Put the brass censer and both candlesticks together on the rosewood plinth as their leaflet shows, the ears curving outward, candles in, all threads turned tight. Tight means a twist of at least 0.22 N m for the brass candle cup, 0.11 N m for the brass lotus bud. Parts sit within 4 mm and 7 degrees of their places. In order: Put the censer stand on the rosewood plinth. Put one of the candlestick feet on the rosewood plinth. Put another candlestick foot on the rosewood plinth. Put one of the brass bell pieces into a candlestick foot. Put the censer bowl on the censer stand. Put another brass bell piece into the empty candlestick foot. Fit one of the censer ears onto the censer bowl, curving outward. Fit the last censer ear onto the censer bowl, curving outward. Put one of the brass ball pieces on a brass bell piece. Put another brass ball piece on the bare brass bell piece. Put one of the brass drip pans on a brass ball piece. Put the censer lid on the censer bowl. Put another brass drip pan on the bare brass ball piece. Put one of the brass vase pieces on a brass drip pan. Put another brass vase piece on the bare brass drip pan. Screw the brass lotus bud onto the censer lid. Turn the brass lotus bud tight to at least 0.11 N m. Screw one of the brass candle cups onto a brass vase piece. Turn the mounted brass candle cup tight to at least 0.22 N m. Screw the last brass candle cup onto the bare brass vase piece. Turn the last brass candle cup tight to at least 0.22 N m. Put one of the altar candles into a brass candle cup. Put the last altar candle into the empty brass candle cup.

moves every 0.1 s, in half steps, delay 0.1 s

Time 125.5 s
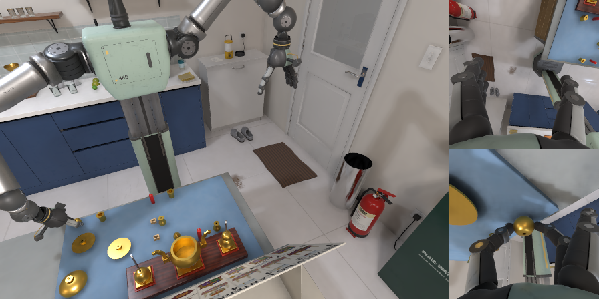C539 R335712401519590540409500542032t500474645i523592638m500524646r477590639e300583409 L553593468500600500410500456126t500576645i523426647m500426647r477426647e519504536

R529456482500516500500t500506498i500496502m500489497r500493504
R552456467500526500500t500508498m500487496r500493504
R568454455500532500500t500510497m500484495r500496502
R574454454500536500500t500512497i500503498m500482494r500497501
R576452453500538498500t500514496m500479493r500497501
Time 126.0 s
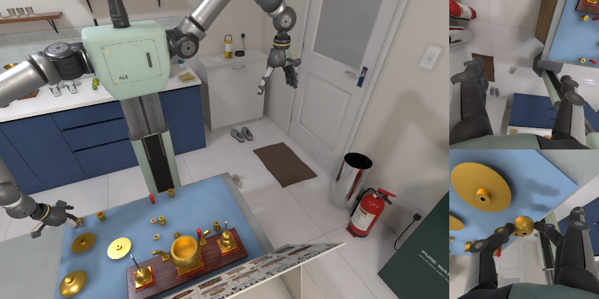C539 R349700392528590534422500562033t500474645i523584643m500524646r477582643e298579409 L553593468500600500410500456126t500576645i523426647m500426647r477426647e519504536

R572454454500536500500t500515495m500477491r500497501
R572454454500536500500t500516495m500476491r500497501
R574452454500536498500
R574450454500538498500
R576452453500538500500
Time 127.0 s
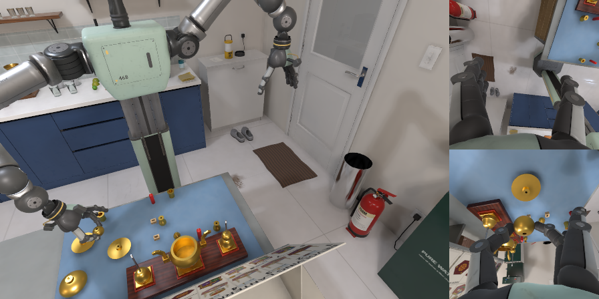C539 R390675365543590509480500598032t500475645i523585642m500524646r477578645e307577403 L553593468500600500410500456126t500576645i523426647m500426647r477426647e519504536

R576450453498538498500e543490473
R575452456500536500500
R574452454500536500500
R574452454500538500500
R574454454498538500500
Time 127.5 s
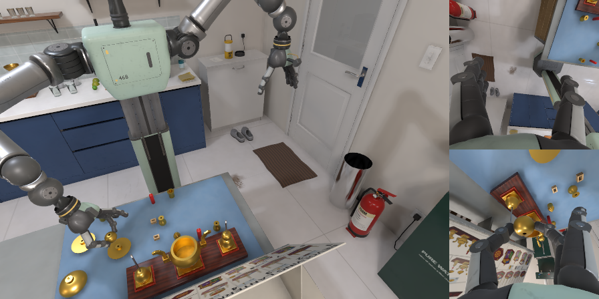C539 R411663352544590494515500599032t500475645i523585642m500524646r477578645e319575396 L553593468500600500410500456126t500576645i523426647m500426647r477426647e519504536

R574458454498538500500
R569472459500534500500
R547504472500524500500
R523532485500512498500
R503530495
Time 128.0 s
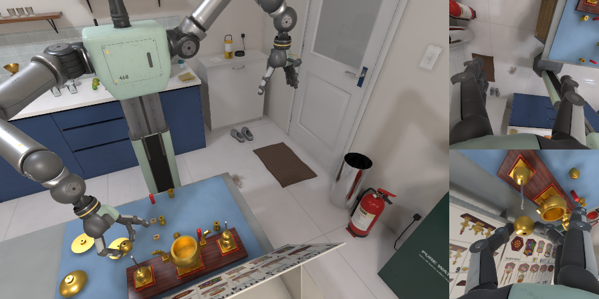C539 R426661342541590483539500592032t500475645i523585642m500524646r477578645e334577392 L554593468500600500410500456126t500576645i523426647m500426647r477426647e519504536

hold
R496498503498500500500
hold
hold
R498506502500500498500
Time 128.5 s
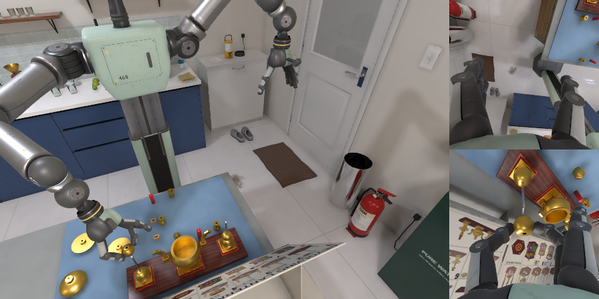C539 R426662342541590482539500592032t500475645i523586642m500524646r477578645e334577392 L553593468500600499410500456126t500576645i523426647m500426647r477426647e519504536

R498512502501500496500
R496516501
R496512501
R498510502
R499510504
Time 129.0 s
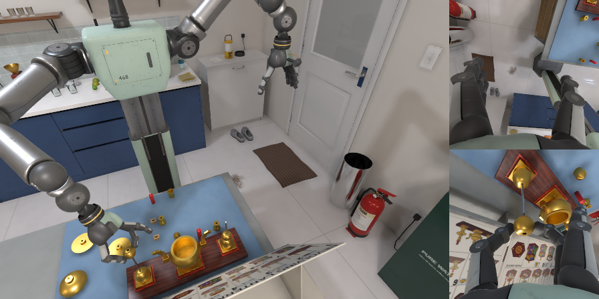C539 R426666342542589483539499592032t500475645i523586642m500524646r477578645e334580392 L553593468500600500410500456126t500576645i523426647m500426647r477426647e519504536

hold
hold
hold
hold
R496498501
hold
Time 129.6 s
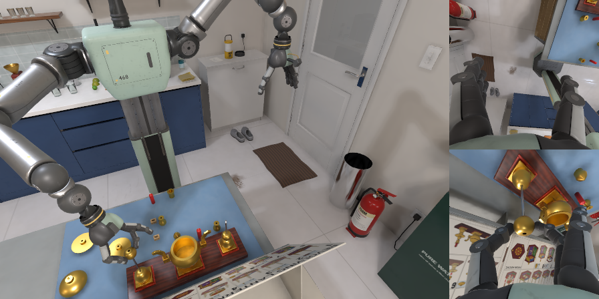C539 R426667342542589483539499592032t500475645i523586642m500524646r477578645e334580392 L553593468500600500410500456126t500576645i523426647m500426647r477426647e519504536

R496498503
hold
hold
hold
R498520502
R498546502
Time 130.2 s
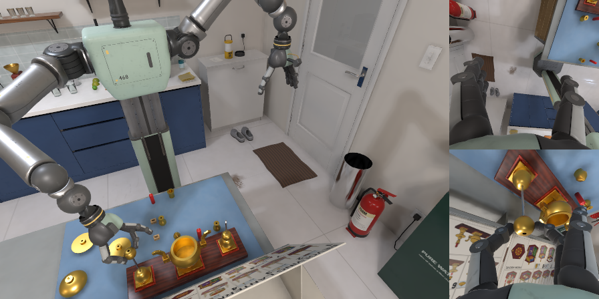C539 R426667342542589483539499592032t500475645i523586642m500524646r477578645e335581392 L553593468500600500410500456126t500576645i523426647m500426647r477426647e519504536

R498570500e525528501
R496582501
R498580502
R498570502
R498548502
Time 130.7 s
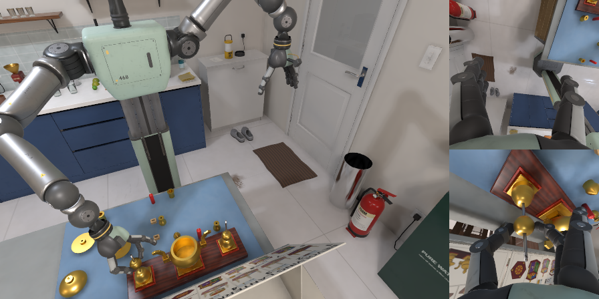C539 R426688342542589483539499592032t500475645i523586642m500524646r477578645e340590394 L553593468500600500410500456126t500576645i523426647m500426647r477426647e519504536

R496528503
R496512503
hold
hold
hold
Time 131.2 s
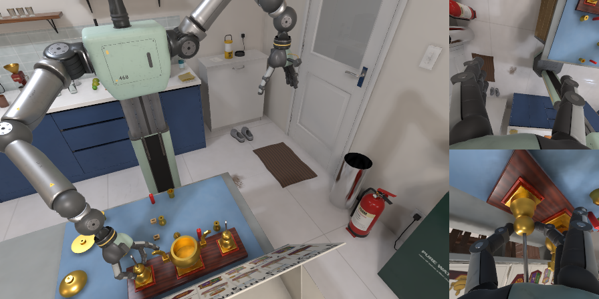C539 R426694342542589483539499592032t500475645i523586642m500524646r477578645e342593394 L553593468500600500410500456126t500576645i523426647m500426647r477426647e519504536

R498498500t500508498i500501499m500487496
R498498500500498500500t500501500i500501500m500499500
Rt500499500m500501500
hold
Rt500499500m500500499
R496496503t500499500m500501500r500502499
R491482504t500495500m500505500r500503499
